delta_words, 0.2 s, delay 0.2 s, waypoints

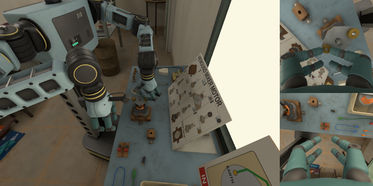R -134 368 241, 0 100 -1, 2 -1 -100, 24, tips 19 -20 131, 19 20 131, -19 21 131, -19 -20 131. L 7 487 457, 0 100 0, -76 0 64, 12, tips 18 14 109, 19 -14 109, -19 -14 109, -19 14 109. Base. Camera 619, -5 70 71, 100 7 0

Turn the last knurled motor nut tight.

R up 1 tipaway 0 close 1t500500499i500500499m500501500r500500500 L right 3 down 7 near 2 cw 13 close 1t500499500i500500500m500500499r500500499 B500500500
